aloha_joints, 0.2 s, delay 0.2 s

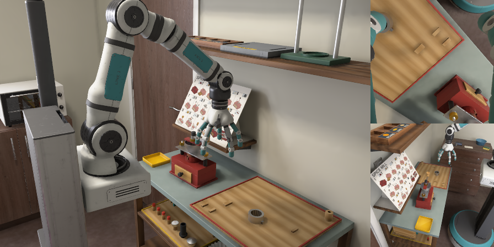R joints -2 9 119 0 51 -86, 497 15 305, 0 0 -100, 4 100 0, 156, tips 0 -86 147, 82 -27 147, 51 70 147, -51 70 147, -82 -27 147. Torso joints 811. Camera -193 -948 818, 46 82 -34, 87 -49 0
[-0.034, 0.165, 2.081, -0.003, 0.897, -1.498, 0.99, 0.000, -0.086, 0.147, 0.082, -0.027, 0.147, 0.051, 0.070, 0.147, -0.051, 0.070, 0.147, -0.082, -0.027, 0.147, 0.811]

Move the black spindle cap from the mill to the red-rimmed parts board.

[-0.231, 0.155, 2.071, 0.000, 0.913, -1.097, 0.80, 0.000, -0.073, 0.147, 0.066, -0.021, 0.147, 0.041, 0.055, 0.147, -0.041, 0.055, 0.147, -0.066, -0.021, 0.147, 0.811]
